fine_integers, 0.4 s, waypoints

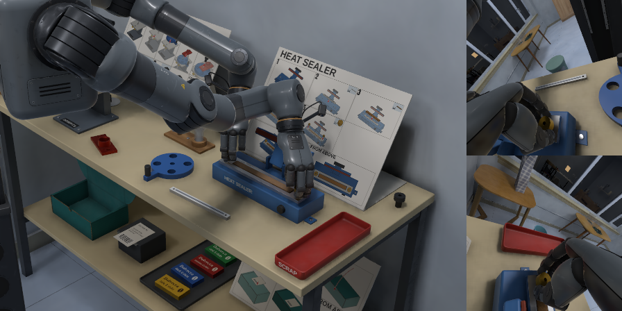R 594 -117 73, 0 0 -100, -24 -97 0, 16, tips 16 30 123, 25 62 124, 6 62 124, -13 40 63. L 509 100 74, 1 0 -100, 52 86 0, 16, tips 16 -30 123, 25 -65 124, 6 -61 124, -13 -40 64. Base. Camera -170 -1378 1001, 37 79 -50, 91 -41 2
59363,-11679,7300,31159,-3809,-52,1623,1649,2954,12285,2491,6245,12444,560,6209,12392,-1317,4014,6299,50949,9962,7389,8432,30196,11,1630,1650,-3001,12291,2511,-6452,12443,560,-6110,12355,-1312,-3980,6402,0,0,0

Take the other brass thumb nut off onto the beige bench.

59345,-11861,7357,30745,6290,-41,141,1900,4911,11707,2390,5228,12137,560,5451,12079,-1320,4018,5891,50746,10006,7306,-1524,31293,65,101,1862,-4755,11757,2411,-5357,12147,560,-5434,12081,-1318,-3994,5907,2,0,-4
